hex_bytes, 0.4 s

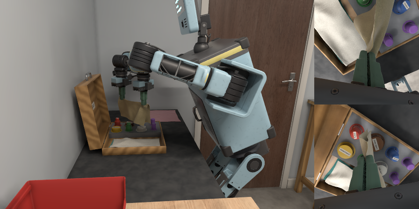R -201 323 1250, 0 100 1, 66 -1 75, 2. L -70 323 1138, 0 100 -1, 65 1 76, 2. Base. Camera 1332, 0 28 96, 100 0 0

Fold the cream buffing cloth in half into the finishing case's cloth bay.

800800800800800800FFF800800800800800800FFF80B9ED80C
